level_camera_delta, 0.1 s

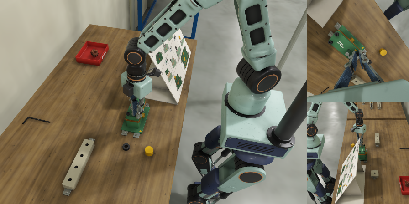R -38 721 633, 0 100 0, 74 1 -67, 10. Base. Camera 822, 3 72 69, 100 -3 0

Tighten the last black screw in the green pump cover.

R500501500500506500490 B500500500
